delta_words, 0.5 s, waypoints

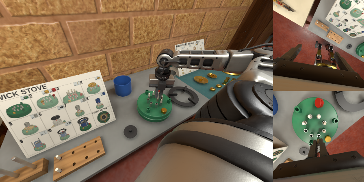R 116 385 402, 0 100 0, 100 0 -6, 9. L -399 84 12, -1 100 0, 70 0 72, 110. Base. Head -46 41. Camera 540, 0 66 75, 100 0 0

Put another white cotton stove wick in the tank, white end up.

R down 10 tipaway 0 close 9 L down 1 tipaway 0 B500500500 E504500
